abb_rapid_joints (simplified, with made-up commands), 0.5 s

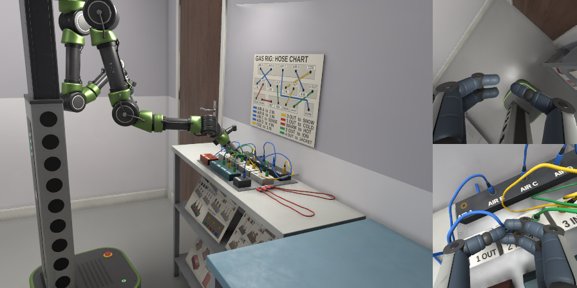R joints 24 6 81 58 -56 57, 637 -368 910, 66 -20 -73, -42 -90 -14, 0, tips 0 -7 128, 12 8 130, -12 -2 127. L joints 26 -14 140 27 -109 100, 358 343 1057, 11 33 -94, 48 -84 -24, 16, tips 0 17 130, 12 -16 131, -12 -16 130. Torso joints 743. Base. Camera -300 -1572 1334, 54 80 -24, 83 -55 3
T_ROB_R: MoveAbsJ [23.8,5.8,81.4,57.7,-55.9,57.5], v10, fine, tool0;
T_ROB_R: g_MoveTo 0.0;
T_ROB_R: Set_thumb [0.0,-6.8,127.6];
T_ROB_R: Set_index [11.5,7.6,129.8];
T_ROB_R: Set_middle [-11.5,-2.2,127.2];
T_ROB_L: MoveAbsJ [25.8,-14.0,140.4,27.2,-109.5,100.2], v10, fine, tool0;
T_ROB_L: g_MoveTo 16.1;
T_ROB_L: Set_thumb [0.0,17.1,129.8];
T_ROB_L: Set_index [11.5,-16.0,130.7];
T_ROB_L: Set_middle [-11.5,-16.1,130.5];
Set_torso [743.1];
Set_base [0.0,0.0,0.0];

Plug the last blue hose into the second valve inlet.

T_ROB_R: MoveAbsJ [24.1,5.9,80.2,57.8,-55.6,56.6], v20, fine, tool0;
T_ROB_R: g_MoveTo 0.3;
T_ROB_R: Set_thumb [0.0,11.0,114.0];
T_ROB_R: Set_index [11.5,-8.4,120.2];
T_ROB_R: Set_middle [-11.5,-10.2,120.8];
T_ROB_L: MoveAbsJ [25.5,-13.9,140.4,27.0,-109.6,100.5], v10, fine, tool0;
T_ROB_L: Set_thumb [0.0,17.6,130.0];
T_ROB_L: Set_index [11.5,-15.5,131.1];
T_ROB_L: Set_middle [-11.5,-15.3,130.9];
Set_base [0.1,-0.1,0.0];
